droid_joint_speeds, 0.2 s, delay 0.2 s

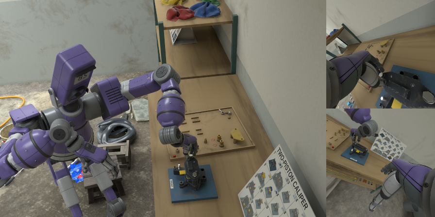R joints 130 42 -65 111 -88 81 -156, 482 -55 1089, 0 1 -100, 67 74 1, 96, tips 15 -12 123, 21 106 124, 4 106 125, -13 107 122. L joints -21 138 40 99 96 -102 152, 484 353 942, -3 7 -100, 35 -93 -7, 21, tips 15 -29 125, 24 -65 125, 6 -65 126, -10 -40 66. Torso joints 345. Base. Camera 1479 -371 2014, -71 43 -55, 56 83 -7

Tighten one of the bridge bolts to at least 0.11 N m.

[0.00, 0.00, 0.00, 0.00, 0.00, 0.00, 0.00, 0.00, 0.000, 0.000, 0.000, 0.000, 0.000, 0.000, 0.000, 0.000, 0.000, 0.000, 0.000, 0.000, 0.02, -0.03, 0.00, 0.02, -0.02, 0.03, -0.01, 0.85, 0.001, -0.031, 0.000, 0.000, 0.019, 0.005, 0.000, 0.032, 0.000, 0.000, 0.000, 0.000, 0.000, 0.000, 0.000, 0.00]
